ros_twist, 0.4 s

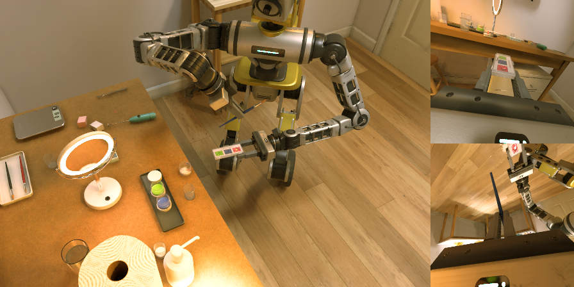R 445 -43 978, -16 57 -81, -96 -27 0, 7. L 362 -50 710, 48 -88 0, -88 -48 1, 41. Base. Camera 1212 57 1706, -65 -15 -75, -22 98 0

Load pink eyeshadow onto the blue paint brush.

right_twist: {linear: {x: -0.006, y: 0.001, z: 0.019}, angular: {x: 0.20, y: 0.06, z: -0.02}}
right_gripper: {position: 0.000}
left_twist: {linear: {x: -0.009, y: -0.016, z: 0.044}, angular: {x: 0.00, y: 0.01, z: 0.07}}
left_gripper: {position: 0.031}
cmd_vel: {linear: {x: 0.000, y: 0.000}, angular: {z: 0.000}}
